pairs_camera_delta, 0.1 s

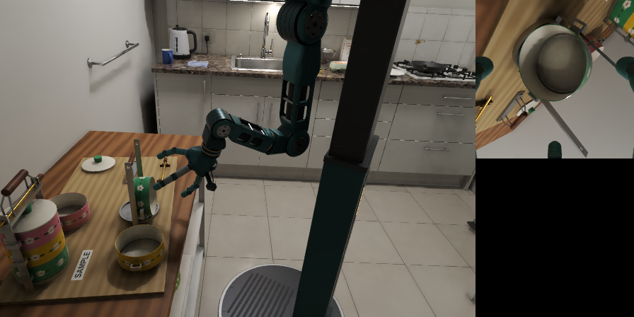R -208 60 955, -85 47 24, -51 -64 -57, 143, tips 0 -80 153, 69 40 153, -69 40 153. Base. Camera 652, 5 -88 -48

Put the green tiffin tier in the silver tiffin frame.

position x=-1 y=+9 z=+4 rotation rx=+12.9 ry=-7.6 rz=-1.0 grip=-1 thumb thumb_x=+0 thumb_y=+0 thumb_z=+0 index index_x=+0 index_y=+0 index_z=+0 middle middle_x=+0 middle_y=+0 middle_z=+0 | base forward=+0 left=+0 turn_left=+0.0
